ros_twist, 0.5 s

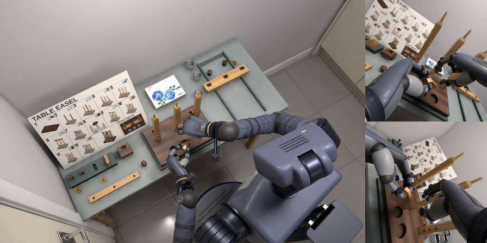R 433 -5 162, 35 -3 -94, 76 59 27, 25, tips 15 27 125, 24 67 125, 6 67 126, -10 40 66, -21 39 59. L 394 48 148, 35 -86 -37, -93 -37 -2, 7, tips 14 -35 124, 23 -57 125, 5 -56 125, -10 -43 56, -22 -42 51. Base. Camera 105 339 1405, 28 -27 -92, -67 -74 1

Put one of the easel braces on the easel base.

right_twist: {linear: {x: -0.032, y: 0.016, z: 0.023}, angular: {x: 0.32, y: 0.55, z: -0.31}}
right_gripper: {position: 0.025}
right_thumb: {thumb_x: 0.000, thumb_y: 0.000, thumb_z: 0.000}
right_index: {index_x: 0.000, index_y: 0.000, index_z: 0.000}
right_middle: {middle_x: 0.000, middle_y: 0.000, middle_z: 0.000}
right_ring: {ring_x: 0.000, ring_y: 0.000, ring_z: 0.000}
right_little: {little_x: 0.000, little_y: 0.000, little_z: 0.000}
left_twist: {linear: {x: 0.000, y: 0.000, z: 0.000}, angular: {x: 0.00, y: 0.00, z: 0.00}}
left_gripper: {position: 0.000}
left_thumb: {thumb_x: 0.000, thumb_y: 0.000, thumb_z: 0.000}
left_index: {index_x: 0.000, index_y: 0.000, index_z: 0.000}
left_middle: {middle_x: 0.000, middle_y: 0.000, middle_z: 0.000}
left_ring: {ring_x: 0.000, ring_y: 0.000, ring_z: 0.000}
left_little: {little_x: 0.000, little_y: 0.000, little_z: 0.000}
cmd_vel: {linear: {x: 0.000, y: 0.000}, angular: {z: 0.000}}
